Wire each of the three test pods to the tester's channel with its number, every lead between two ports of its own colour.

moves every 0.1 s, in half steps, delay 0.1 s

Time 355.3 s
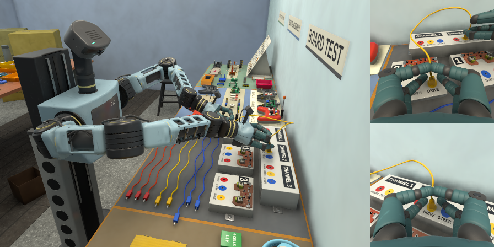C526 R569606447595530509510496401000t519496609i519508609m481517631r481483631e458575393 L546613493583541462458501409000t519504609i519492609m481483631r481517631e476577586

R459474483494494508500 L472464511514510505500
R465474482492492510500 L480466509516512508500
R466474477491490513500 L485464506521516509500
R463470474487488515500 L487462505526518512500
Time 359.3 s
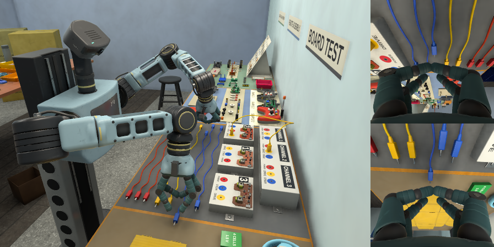C526 R492619384495595470598500482000t519496609i519508609m481517631r481483631e425562369 L524619511514591539405500532000t519504609i519492609m481483631r481517631e484557558

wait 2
L498498500
hold
R499498502 L497498503
R499498504
hold
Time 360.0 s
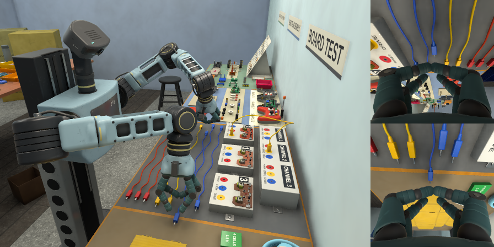C526 R492619384495595470598500482000t519496609i519508609m481517631r481483631e425562369 L524619511514591539405500532000t519504609i519492609m481483631r481517631e484557558

hold
hold
hold
R500506508500502500500 L496508491500496500500
R500516518500504500500 L491518482500492500500
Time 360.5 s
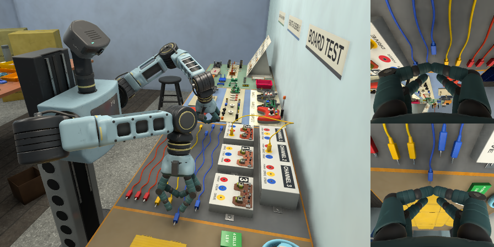C526 R492619384495595470598500482000t519496609i519508609m481517631r481483631e425562369 L523619511514591539405500532000t519504609i519492609m481483631r481517631e484557558

R501530531500506500500 L487530470500486500500
R501538537500506500500 L483538463500482500500
R500536533500506500500 L484538467498484500500
R500530525e519498512 L486534477498488500500
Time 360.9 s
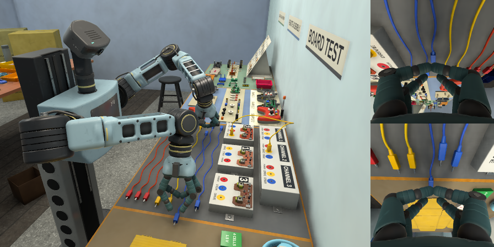C526 R492623388494595470598500479000t519496609i519508609m481517631r481483631e428562370 L522623507511591540403500526000t519504609i519492609m481483631r481517631e486558553

R499526515500504500500 L491528488
R498526509 L494526493500496500500
R499524504 L494522499
R499520502 L492520502
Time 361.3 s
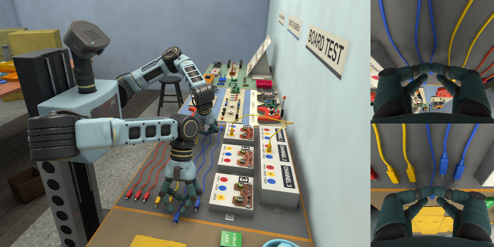C526 R493628391493595470597500477000t519496609i519508609m481517631r481483631e431562371 L520629503508591541402500520000t519504609i519492609m481483631r481517631e487560550

R500512502 L488512503
R498508500 L487506505
R498506500 L493506504
Re503512495 L500506502
